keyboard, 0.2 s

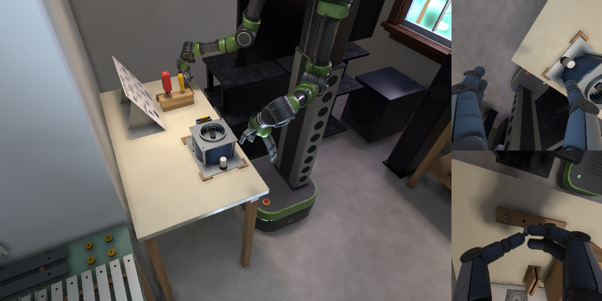R -244 1017 1616, 4 100 -4, 69 -5 -72, 3, tips 0 -11 129, 12 10 131, -12 7 130. L 129 828 830, 0 100 0, -81 0 58, 126, tips 0 75 146, 12 -74 146, -12 -74 147. Base. Camera 1867, 0 71 70, 100 -1 0

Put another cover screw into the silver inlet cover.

R> d7 r37 s16 q2 x1 L> x1
